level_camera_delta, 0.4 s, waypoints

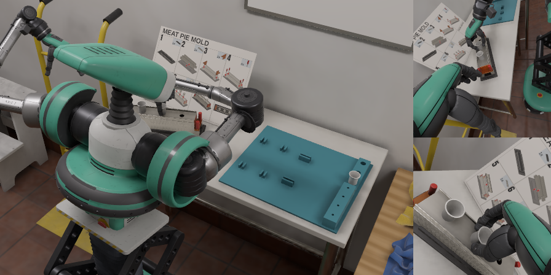R -150 1012 1419, 3 100 3, -1 -2 100, 25, tips 15 23 125, 24 61 126, 6 65 126, -10 42 58, -22 41 52. L -482 876 1436, 1 97 -24, -100 0 -6, 96, tips 15 12 123, 21 -106 124, 4 -106 125, -13 -107 122, -28 -104 102. Base. Camera 1105, 1 63 78, 100 -2 0

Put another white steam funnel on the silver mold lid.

R500500500500500500516t500495500i500512500m500508500r500500505l501497505 L500500500 B500500500
